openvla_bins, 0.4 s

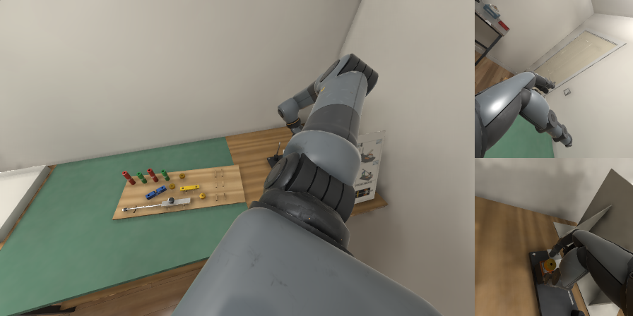R 321 -59 818, 0 68 74, 88 35 -32, 23, tips 17 19 123, 26 73 125, 6 44 75, -13 41 66. L -517 140 49, -26 -70 66, 96 -26 9, 96, tips 17 13 122, 29 -106 123, 6 -107 125, -18 -107 121. Base. Head -57 48. Camera 1477, 0 -67 -74

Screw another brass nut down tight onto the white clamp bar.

128 125 124 128 128 128 61 128 128 128 128 128 128 128 128 128 128 128 128 128 128 128 128 128 128 255 128 128 128 128 128 128 128 128 128 128 128 128 128 128 128 128 128
